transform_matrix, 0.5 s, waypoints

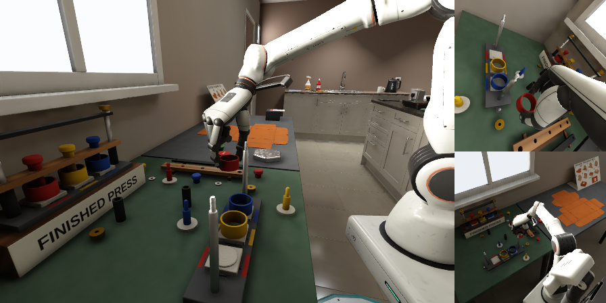R 531 -132 116, -1 0 -100, 76 65 -1, 32, tips 21 30 177, 22 103 178, 9 64 89, -15 61 79, -31 60 73. Base. Camera 509 453 337, 4 -94 -33, -100 -4 0
matrix: -0.651 0.759 -0.013 0.531 0.759 0.651 0.001 -0.132 0.009 -0.009 -1.000 0.116; gripper: 0.032; thumb: 0.021 0.030 0.177; index: 0.022 0.103 0.178; middle: 0.009 0.064 0.089; ring: -0.015 0.061 0.079; little: -0.031 0.060 0.073
base: 0.000 0.000 0.000

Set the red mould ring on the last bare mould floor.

matrix: -0.502 0.865 0.000 0.567 0.865 0.502 -0.001 -0.022 0.000 -0.001 -1.000 0.131; gripper: 0.017; thumb: 0.022 0.039 0.175; index: 0.023 0.093 0.176; ring: -0.015 0.062 0.079
